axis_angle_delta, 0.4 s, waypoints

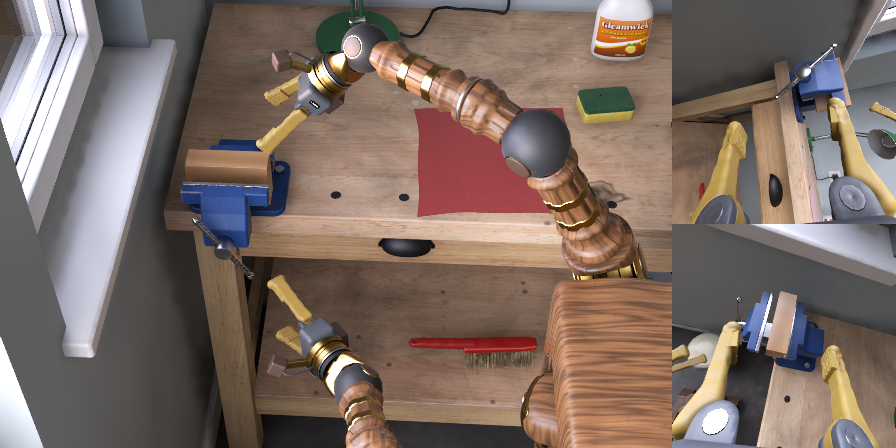R 572 -382 233, 71 0 -70, 0 -100 0, 100. L 546 -178 14, 62 -78 -11, 7 -9 99, 100. Camera 353 937 1398, 6 -69 -73, -100 -7 -2

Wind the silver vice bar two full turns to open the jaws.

right position: -0.2 -0.1 0.2; rotation: 0.08 0.99 -0.13 0.3
left position: -0.2 0.3 -0.1; rotation: -0.09 0.43 -0.90 0.5
